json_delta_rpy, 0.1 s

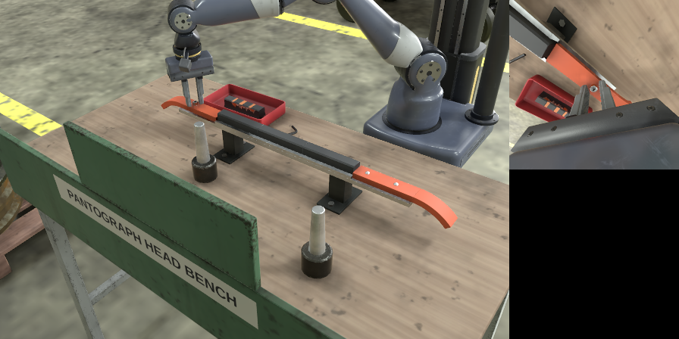R 509 -405 114, -1 0 -100, 86 -52 0, 22. Base. Camera 1292 498 744, -60 -54 -59, -64 76 -5

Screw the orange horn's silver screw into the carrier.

{"arm": {"position": {"x": -0.1, "y": 0.1, "z": 0.4}, "grip": 0.00}}
